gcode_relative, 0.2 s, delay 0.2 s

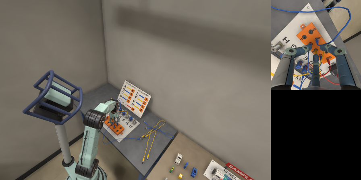R 376 195 144, -2 -3 -100, -40 92 -2, 28, tips 0 -22 147, 19 11 147, -19 11 147. Base. Camera -92 -408 1191, 60 48 -64, 67 -74 7

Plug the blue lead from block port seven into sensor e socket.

G91 G1 X16.0 Y-47.8 Z6.8 A-9.7 B-4.1 C2.2 S27.5
